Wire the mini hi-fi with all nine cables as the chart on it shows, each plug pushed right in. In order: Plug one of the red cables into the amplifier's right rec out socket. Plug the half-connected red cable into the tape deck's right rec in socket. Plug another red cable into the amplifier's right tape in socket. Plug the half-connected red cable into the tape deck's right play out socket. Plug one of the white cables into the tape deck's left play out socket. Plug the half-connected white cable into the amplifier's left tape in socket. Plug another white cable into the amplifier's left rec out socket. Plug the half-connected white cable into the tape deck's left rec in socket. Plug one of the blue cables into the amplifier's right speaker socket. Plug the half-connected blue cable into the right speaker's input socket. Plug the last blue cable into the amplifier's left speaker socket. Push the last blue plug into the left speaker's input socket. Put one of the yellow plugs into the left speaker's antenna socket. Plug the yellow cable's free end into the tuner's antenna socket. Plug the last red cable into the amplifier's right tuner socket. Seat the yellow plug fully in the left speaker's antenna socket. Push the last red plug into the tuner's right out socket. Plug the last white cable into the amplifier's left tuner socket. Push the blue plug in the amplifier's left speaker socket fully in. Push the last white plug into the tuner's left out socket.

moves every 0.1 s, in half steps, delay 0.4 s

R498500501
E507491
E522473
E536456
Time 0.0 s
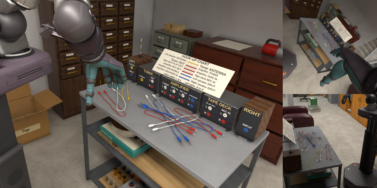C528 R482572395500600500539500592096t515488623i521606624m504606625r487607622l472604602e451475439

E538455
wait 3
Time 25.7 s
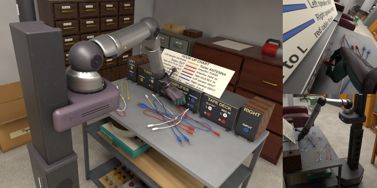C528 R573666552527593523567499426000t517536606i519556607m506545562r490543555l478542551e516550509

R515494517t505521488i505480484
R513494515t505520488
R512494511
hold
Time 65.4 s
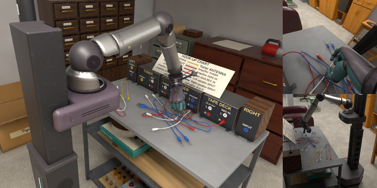C528 R572656510538592492465506407012t517528606i517566608m506543574r490540566l478539559e528541494

hold
hold
hold
hold
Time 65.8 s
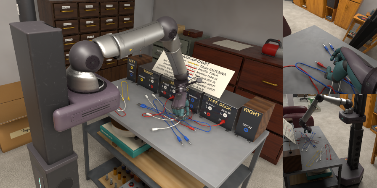C528 R574660502538591485449507414012t517528606i517566608m506543574r490540566l478539559e532545490

R508508494500506500500t500501500i500498499
R517518488500512500500t500504499i501496498m500500498r500500498l501501499
R529536481501520501500t500500501i500499500m500500501r500500501l501500500
R537550475501526501500i500501501m500500501r500500501
R535558478500524500500l500500501
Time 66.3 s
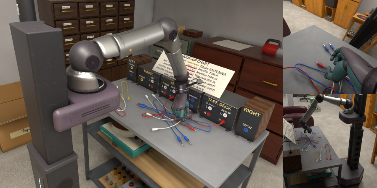C528 R574661502538591485449507414012t517528606i517566608m506543574r490540566l478539559e532546490

R525558482500516500500
R511546491500508500500
R504530496
R500516497
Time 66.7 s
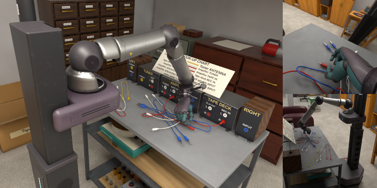C528 R578665500536591482441507419011t517529606i518565607m506543574r490540566l479539559e535553488

hold
hold
hold
R500506497t500505500i500496501
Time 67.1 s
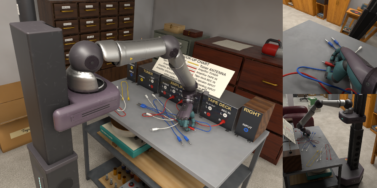C528 R581674498535591479435507424012t517528607i518566608m506543574r490540566l479539560e536563487

R500508497
Ri500496501
R499508499t500503500i500496501
Ri500496501
Rt500503500i500496501
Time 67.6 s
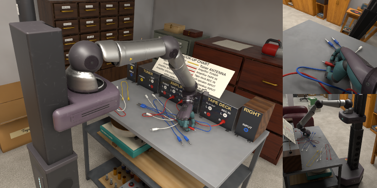C528 R581674497535591479435507424009t518530607i518563607m506543574r490540566l479539560e536564487

Rt499503499i500497501
Rt500502498i500499500
Rt500509496i501493497m500500498r500500498l500500498
R499506499t501515492i502488493m500500497r500500497
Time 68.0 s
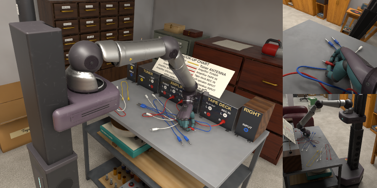C528 R581674497535591479435507424003t518533607i519558607m506543574r490540566l479539560e536564487

R499500499t502516491i503486492m500500497l501500497
R499492499m500500497r500500497
R497484497t501516492m500500497r500500497l501501497
R499474499500498500500i502486492m500500497
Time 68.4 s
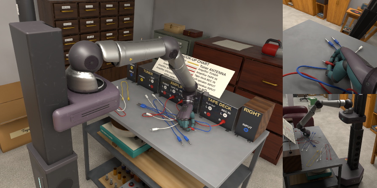C528 R581674497535591479435507424000t518534606i519556606m506543573r490540565l479539559e536564487

R501456499500490500500t501512494i502489494m500500497r499500497l500500498
R504438501501480501500t500507497i501493497m500500497l500500498e494436503
R509432505502460504500m500500497r500501497l500500498
R513434507502442507500m500500497l500501498
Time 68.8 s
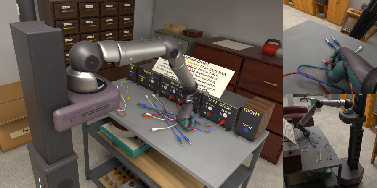C528 R581673498535591479436507424000t518536605i519556607m506544569r491540561l479540555e536563487

R516450509500428508500r500501498
R519462509499422510500m500501498r499501498l500501499
R519476512497418509500
R519482512497418509500
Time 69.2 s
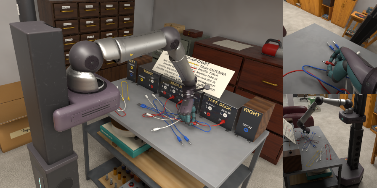C528 R582664498536592484446507416000t517536606i519557608m506544565r490541558l479540553e536554487

R519488512496416507500t501507497m500501500r500502499l500501499
R520492511495416509500e487462499
R522498512495416509500
R523504516493418507500
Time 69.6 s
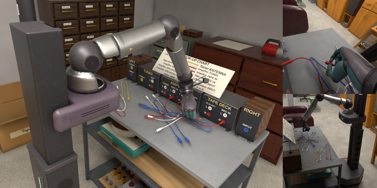C528 R585659501535594499485505401000t517536606i519557608m506544563r490542556l478541551e533543487

R530514523495422506500
R538524530493428504500
R544532535494444503500
R544538538496460502500t500508495i502491494
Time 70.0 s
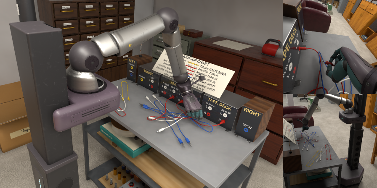C528 R589658503528595511531502405000t517535606i519556608m506545563r490543555l478542551e532536486

R538534533t500510494i502489493
R526526525500488500500t500509495i502490494
Rt499506497i501492496
R506504505
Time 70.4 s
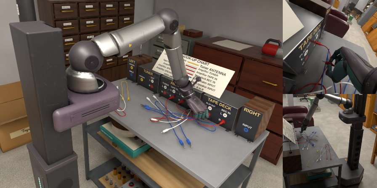C528 R594662509520597517563500423000t517535606i519556608m506545563r490543555l478542551e532537486

hold
hold
hold
hold
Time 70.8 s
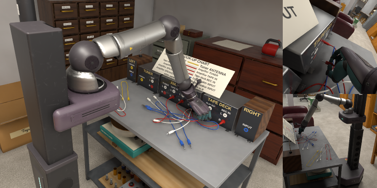C528 R599666513518597518569500428001t517535606i519556607m506545563r490543555l478542551e534543487

hold
hold
hold
hold
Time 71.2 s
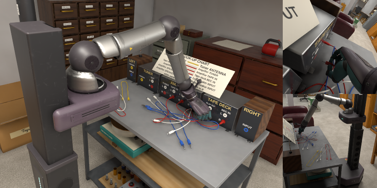C528 R599666513519597518569500428001t517535606i519556608m506545563r490543555l478542551e534544487

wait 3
R507500504503504497500
R516500512504508496500
R522502518505510494500t502508496
R523500519505510494500
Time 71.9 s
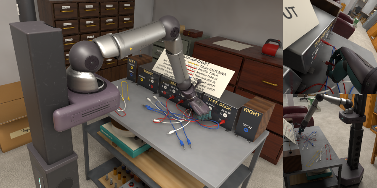C528 R599666513519597518569500428001t517535606i519556608m506545563r490543555l478542551e534544487

R522500518504508496500
R517500516
R516500515
R515498514
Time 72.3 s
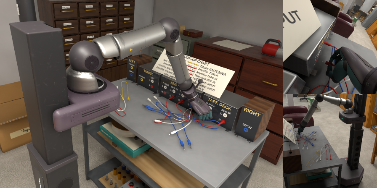C528 R601667515521596519566500425001t517535606i519556608m506545563r490543555l478542551e534545487

R510498510501500499500
Rt502510495i502491495
Rt502512494i502489494
Rt502513494i502488493
